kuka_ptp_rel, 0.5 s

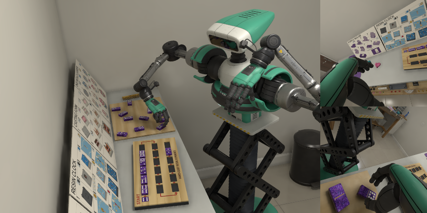R joints 87 93 -99 121 122 -71 -89, 290 -287 46, -2 3 -100, -27 96 4, 36, tips 15 21 124, 24 72 125, 7 73 125, -10 40 66, -22 39 60. L joints 115 83 -54 119 97 -107 37, 340 332 419, 3 -1 -100, -100 -1 -3, 96, tips 15 12 123, 21 -106 124, 4 -106 125, -13 -107 122, -28 -104 102. Torso joints 288. Base. Camera 1133 1118 992, -46 -76 -46, -84 54 -7

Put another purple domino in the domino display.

R: PTP_REL {A1 -0.65, A2 -0.82, A3 -0.41, A4 -0.98, A5 -0.16, A6 0.43, A7 -1.16}
R: GRIP(36.5)
